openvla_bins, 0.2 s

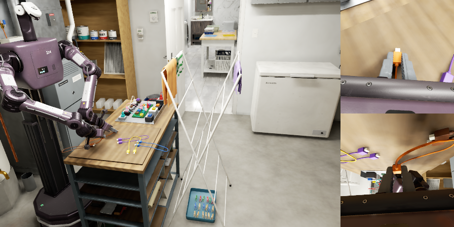R -424 143 1520, 22 26 94, -98 3 22, 15. L -383 118 1683, 55 41 73, 68 29 -67, 15. Base. Camera 848, -4 -90 -43

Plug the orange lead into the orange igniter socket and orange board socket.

128 115 117 117 125 118 0 130 109 119 114 117 145 0 128 128 128
